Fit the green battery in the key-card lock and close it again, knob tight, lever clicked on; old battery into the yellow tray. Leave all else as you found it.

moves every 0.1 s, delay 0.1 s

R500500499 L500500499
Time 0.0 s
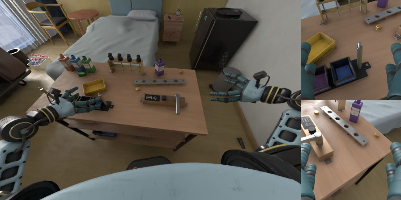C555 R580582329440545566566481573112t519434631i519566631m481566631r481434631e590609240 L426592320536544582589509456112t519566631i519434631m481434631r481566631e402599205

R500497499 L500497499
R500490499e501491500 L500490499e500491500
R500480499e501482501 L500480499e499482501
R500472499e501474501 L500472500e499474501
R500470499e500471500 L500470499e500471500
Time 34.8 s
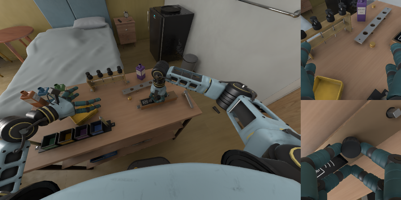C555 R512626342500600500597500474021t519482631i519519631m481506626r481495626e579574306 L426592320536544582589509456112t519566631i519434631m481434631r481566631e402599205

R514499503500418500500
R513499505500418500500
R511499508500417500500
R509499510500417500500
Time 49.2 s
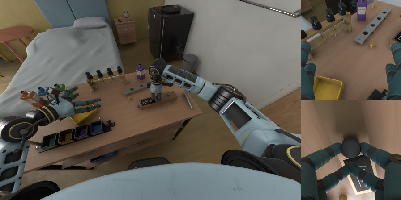C555 R509626346500600501512501401021t519482630i519519631m481505626r481494626e574577306 L426592320536544582589509456112t519566631i519434631m481434631r481566631e402599205

R509499490500417500500
R511499492500417500500
R513499494500418500500
R514499497500418500500
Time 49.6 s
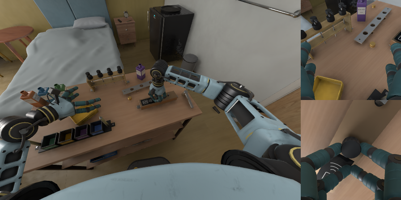C555 R510626343500600500584500446021t519482630i519519631m481505626r481494626e578574306 L426592320536544582589509456112t519566631i519434631m481434631r481566631e402599205

R514499500500418500500
R513499503500418500500
R512499505500418500500
R511499508500418500500
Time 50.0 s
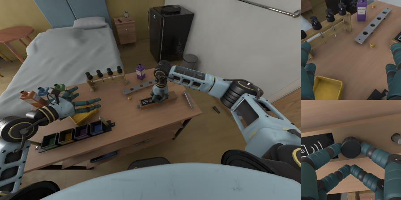C555 R514626342500600500596500528021t519482630i519519631m481505626r481494626e582570306 L426592320536544582589509456112t519566631i519434631m481434631r481566631e402599205

R509499510500418500500
R507499511500418500500
R504499512500417500500
R501499513500417500500
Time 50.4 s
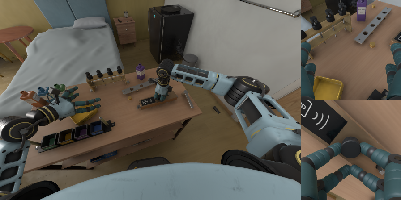C555 R517625344500600500541500591021t519482630i519518631m481505626r481494626e584567307 L426592320536544582589509456112t519566631i519434631m481434631r481566631e402599205

R498499513500419500500
R497499510500430500500
R497499508500444500500
R497499504500464500500
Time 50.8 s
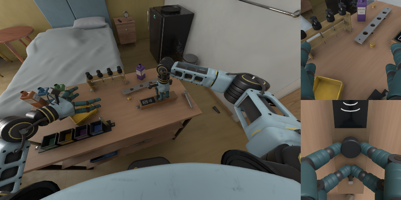C555 R517625348500600500459500591021t519482630i519518631m481505626r481494626e582565308 L426592320536544582590509456112t519566631i519434631m481434631r481566631e402599205

R499499502
hold
hold
hold
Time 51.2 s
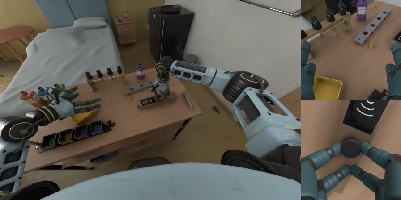C555 R517625350500600500433500574021t519482630i519519631m481505626r481494626e581564309 L426592320536544582590509456112t519566631i519434631m481434631r481566631e402599205

hold
R501500498501511500500t500514495i500477490m500489494r500511494
R502500496501521500500t500505498i500492497m500496498r500504498
R503500495500531500500t500499500i500501500m500501500r500499500
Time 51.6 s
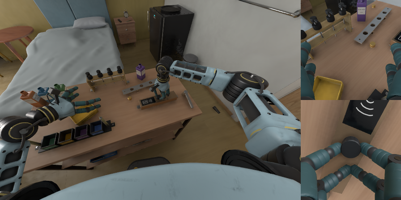C555 R517625349500600500436500577021t519481631i519519631m481505626r481494626e581564309 L426592320536544582589509456112t519566631i519434631m481434631r481566631e402599205

R503499494500533500500t500497500i500503500m500503500r500497500
R503499496500526500500t500495500i500505500m500505500r500495500
Rt500494500i500506500m500513503r500488503
Rt500496500i500504500m500514503r500487503
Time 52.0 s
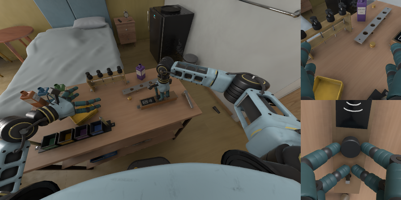C555 R517625348500600500462500593029t519477631i519523631m481509627r481490627e582565308 L426592320536544582589509456112t519566631i519434631m481434631r481566631e402599205

Rt500499500i500502500m500513503r500488503
Rm500508502r500492502
Rm500505502
R500500499500498501500t500505500i500495500m500497501r500502501
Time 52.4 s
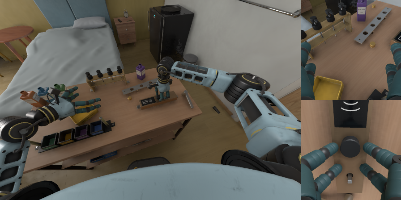C555 R518625348500600500466500594035t519475631i519525631m481523630r481477630e582565308 L426592320536544582589509456112t519566631i519434631m481434631r481566631e402599205

R499500500500489501500t500510501
R499500502500478500500t500504500i500495500
R498499504500469500500t500502500i500495500m500495500r500504500
R498499505500466500500t500499499i500498500m500496500r500504500
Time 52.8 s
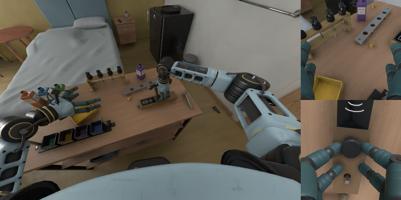C555 R517625349500600500454500589025t519480631i519521631m481519631r481480631e582565308 L426592320536544582589509456112t519566631i519434631m481434631r481566631e402599205

R498499503500473500500t500499500i500500499r500504500
R499498501t500508498i500490497m500492497r500508497
R500496500t500515495i500479492m500482492r500518493
R501495499t500521491i500471486m500475486r500525487
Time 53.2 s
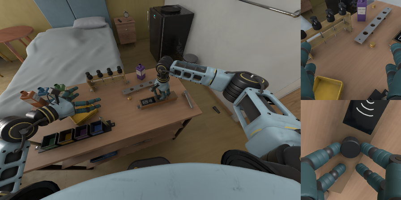C555 R517625350500600500432500573023t519480631i519519631m481513630r481486630e581564308 L426592320536544582589509456112t519566631i519434631m481434631r481566631e402599205

Rt500519492m500481490r500519490
Rt500519492i500470486m500485492r500515492
hold
R500499499
hold
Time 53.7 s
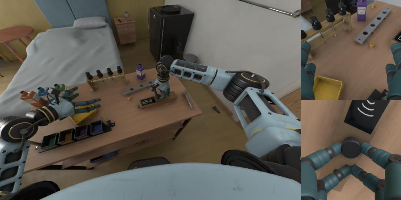C555 R517624350500600500431500573021t519482630i519519631m481505626r481494627e581563309 L426592320536544582589509456112t519566631i519434631m481434631r481566631e402599205

hold
R502495495500501500500
R504492489500504500500
R509495474501509500500
R515501459501514500500
R520507445500517499500
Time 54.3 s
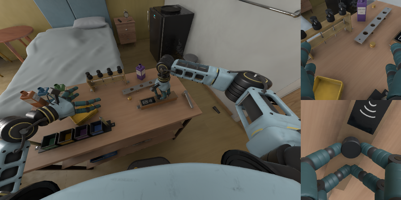C555 R517623347500600500434500575021t519482630i519519631m481505626r481494627e583563308 L426592320536544582589509456112t519566631i519434631m481434631r481566631e402599205

R523510437500519499500
R522516438500519499500
R519521445500517499500
R513525461499514500500
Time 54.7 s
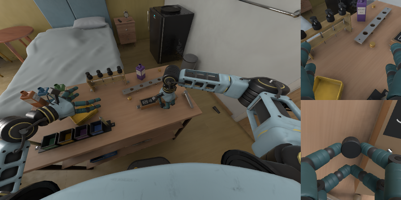C555 R523625330501600502448499586021t519482630i519519631m481505626r481494627e594564302 L426592320536544582589509456112t519566631i519434631m481434631r481566631e402599205

R507525478499509500500
R503523490
R501519496
R501513498500501500500
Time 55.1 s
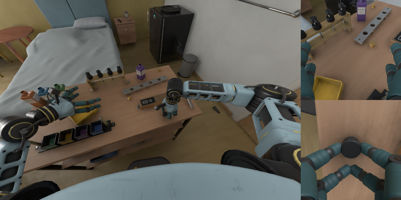C555 R526633321501600501459500591021t519482630i519519631m481505626r481494627e598567298 L426592320536544582589509456112t519566631i519434631m481434631r481566631e402599205

hold
hold
hold
hold
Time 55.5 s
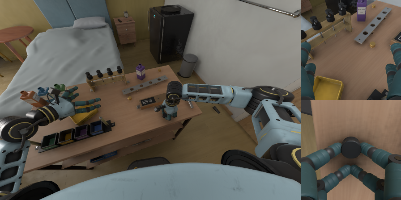C555 R527636321501600501460500592021t519482630i519519631m481505626r481494627e598569298 L426592320536544582589509456112t519566631i519434631m481434631r481566631e402599205

R500500500t500509497i500484494m500493496r500508496
Rt500501500i500501500m500500501r500499500
Rt500498500i500502500m500502500r500498500
Rt500496500i500504500m500504500r500496500
Rt500489500i500510500m500516502r500486502
Rt500475500i500523500m500530504r500472504
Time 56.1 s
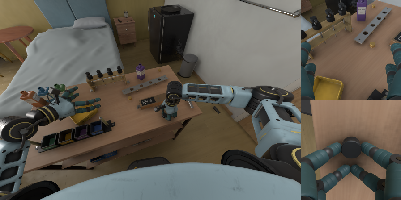C555 R527636321501600501460500592026t519479630i519522631m481507627r481491627e598569298 L426592320536544582589509456112t519566631i519434631m481434631r481566631e402599205

Ri500530499m500533504r500468504
Rt500486500i500528498m500525502r500475502
Ri500513498m500515500
Ri500499500
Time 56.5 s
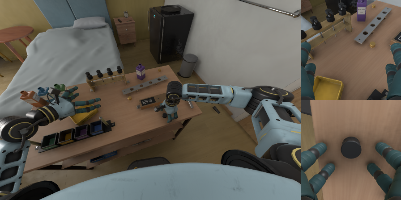C555 R527636321501600501460500592075t519456631i519548631m481538631r481462632e598569298 L426592320536544582589509456112t519566631i519434631m481434631r481566631e402599205

Ri500493501r500497500
Rr500498500
R500499499
hold
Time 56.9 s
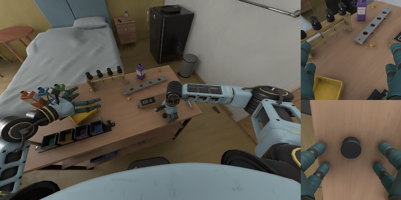C555 R527636321501600501460500592076t519455631i519547631m481544631r481456631e598569298 L426592320536544582589509456112t519566631i519434631m481434631r481566631e402599205

R500495499
R501489499
R500480502500501501500
R497472508499501504500
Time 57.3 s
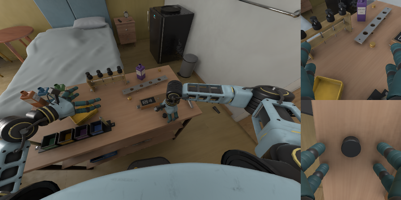C555 R526634321501600501460500592074t519455631i519546631m481544631r481455631e598568298 L426592320536544582589509456112t519566631i519434631m481434631r481566631e402599205

R493469518497502508500
R489471531495503513500
R485477542493504517500
R482485548492504520500
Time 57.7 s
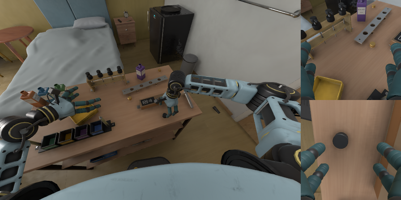C555 R524626327493600498462500593074t519455631i519546631m481544631r481455631e599565299 L426592320536544582590509456112t519566631i519434631m481434631r481566631e402599205

R481491549493504520500
R483495545494504519500
R486497537495504515500
R490498527497503512500
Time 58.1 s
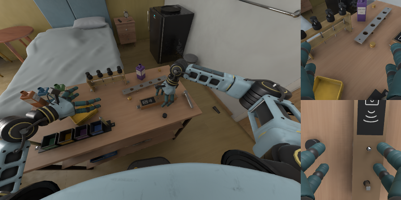C555 R518623341473596490466500594074t519455631i519546631m481544631r481455631e595566301 L426592320536544582590509456112t519566631i519434631m481434631r481566631e402599205

R493498518498502508500
hold
hold
hold
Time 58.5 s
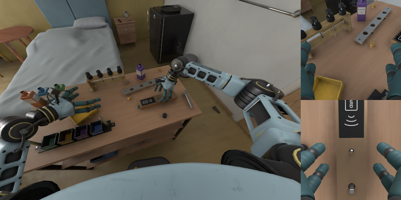C555 R516622347465593488468500595074t519455631i519546631m481544631r481455631e592568302 L426592320536544582590509456112t519566631i519434631m481434631r481566631e402599205

hold
hold
R500507499
R500513499
R500520500
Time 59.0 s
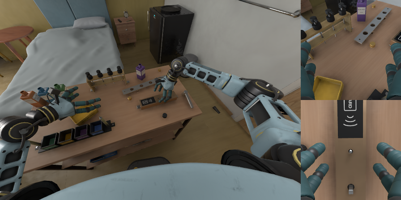C555 R515623347465593488468500595074t519455631i519546631m481544631r481455631e592568302 L426592320536544582589509456112t519566631i519434631m481434631r481566631e402599205

R500524500
R500524500
R500521499
R500514499
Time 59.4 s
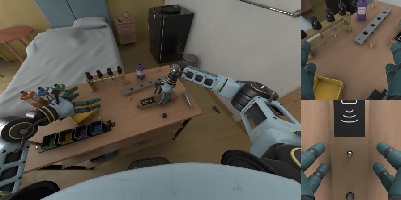C555 R515630347465593488468500595074t519455631i519546631m481544631r481455631e591570302 L426592320536544582589509456112t519566631i519434631m481434631r481566631e402599205

hold
hold
hold
hold
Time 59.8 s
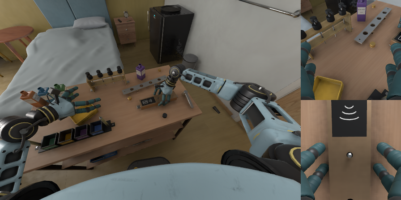C555 R515633347465593488468500595074t519455631i519546631m481544631r481455631e590572302 L426592320536544582589509456112t519566631i519434631m481434631r481566631e402599205

Rt500506500i500495500m500495500r500504500
hold
Ri500495500m500495500r500504500
Rt500505500i500495500m500495500r500505500
Rt500505500i500495500m500495500r500505500
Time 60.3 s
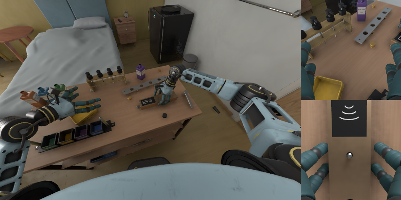C555 R515633347465593488468500595064t519461631i519541631m481540631r481459631e590572302 L426592320536544582589509456112t519566631i519434631m481434631r481566631e402599205

Rt500505500i500495500m500495500r500505500
Rt499500500i500495500m500495500r500505500
Ri500495500m500495500r500505500
Rt500499500i500495500m500500501r500500499
Rt500505499i500494499m500494499r500506499
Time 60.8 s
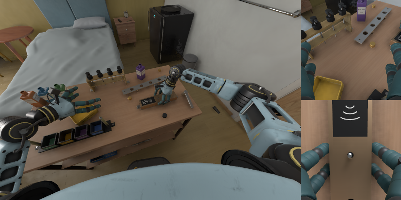C555 R515633347465593488468500595056t518463631i519535631m481535631r481464631e590572302 L426592320536544582589509456112t519566631i519434631m481434631r481566631e402599205

Rt500514498i500482496m500481496r500520496
Rt500522496i500471492m500469491r500533492
Rt500523495i500467490m500467490r500535490
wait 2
R500491499m500467489 L506502501499502502500t500488500i500512500m500512500r500488500
R500482499 L513504503497503505500
R500472499 L524509506495506509500t500489500i500511500m500511500r500489500
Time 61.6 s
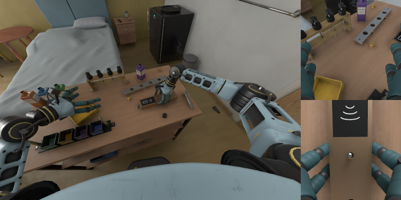C555 R515633347465593488468500595052t518466630i519534631m481534631r481466631e590572302 L426592320536544582589509456111t519564631i519436631m481436631r481564631e402599205

R501466499 L534512509493509512500t500489499i500511499m500511499r500490499
R503464497 L542515511491512515500t500489500i500511500m500511500r500489500
R509465494 L547517512489513518500t500489500i500511500m500511500r500489500e477491558
R523472484 L549519513488513519500t500488500i500512500m500512500r500488500e485494567
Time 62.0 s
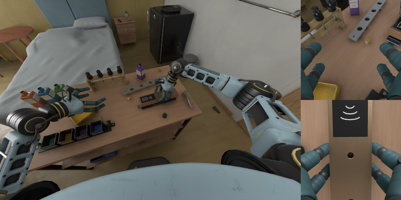C555 R515624347465593488468500595052t518466630i519534631m481534631r481466631e592568302 L435596323537553576584515448080t519548631i519451631m481451631r481550631e396597213

R539481473 L550519513488514520500t500488500i500512500m500512500r500489500e497499573
R552489464 L551519513488514520500t500488500i500512500m500512500r500489500e509503575
R559494458 L552519513488514520500t500495500i500512500m500512500r500488500e520506575
R559496457 L553519514488514520500t500495500i500505500m500505500r500495500e529506574
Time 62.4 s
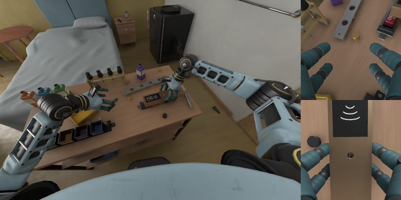C555 R524617341465593489468499595052t518466630i519534631m481534631r481466631e601565296 L450602327535569563572524435053t519533631i519464631m481464631r481537631e393597234

R555497460 L553519514489515520500t500496500i500505500m500505500r500495500e537503571
R545498467 L553519514489515520500t500495499i500506499m500506499r500494499e542499568
R533498476 L552518513489515520500t500486496i500521494m500521494r500479494
R520499485 L550517512489514519500t500499500i500501500m500501500r500498500e540485559
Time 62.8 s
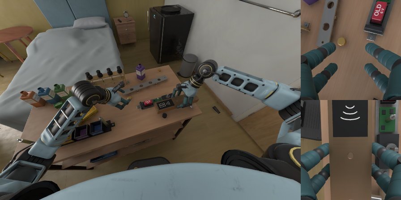C555 R541616330464593489468499595052t518466630i519534631m481534631r481466631e615560282 L465609331527583549556528422040t519528631i519471631m481471631r481529631e403598256

R510499492 L545516511490513517500t500503501e533478554
L536513509492510513500e525476543
L525509506494507509500e518480531
L514505503497504505500
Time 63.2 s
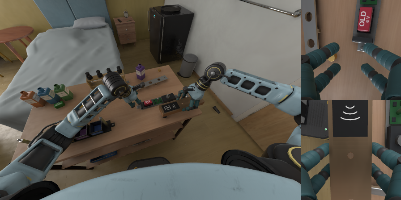C555 R546616326464593488468500595052t518466630i519534631m481534631r481466631e618558277 L479615335516592536539528412036t519526631i519474631m481474631r481526631e414593273

hold
L502500500500501501500
hold
hold
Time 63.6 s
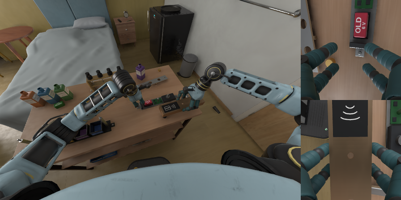C555 R546616326464593488468500595052t518466630i519534631m481534631r481466631e618558277 L483616336513593533535527410038t519527631i519473631m481473631r481527631e416590277

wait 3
L499500498
hold
R499499499
hold
hold
L503502500497500500500
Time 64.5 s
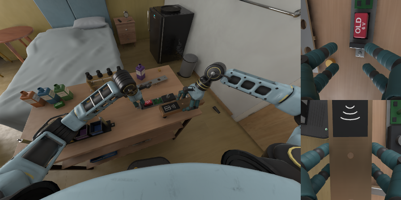C555 R546616326464593488468500595052t518466630i519534631m481534631r481466631e618558277 L483616336513593533535527410038t519527631i519473631m481473631r481527631e417590277

L508506502493500501500
L516511506488500503500
R499499499 L522516509484501504500
L527519510481501505500
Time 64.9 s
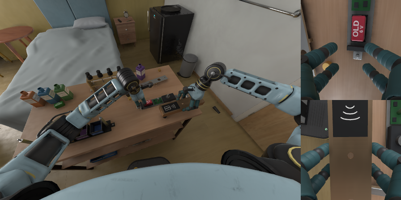C555 R546616326465593488468500595052t518466630i519534631m481534631r481466631e618558277 L486618337511596526534521408038t519527631i519473631m481473631r481527631e420590279

L528521510480501505500
L523523507483501504500
L517524504488501503500
L509523502
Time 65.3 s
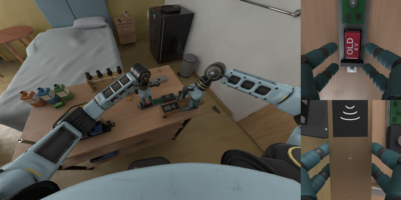C555 R546616326464593488468500595052t518466630i519534631m481534631r481466631e618558277 L494625340506600506532503405038t519527631i519473631m481473631r481527631e433585285

L504521500497500501500
L501515499
hold
hold
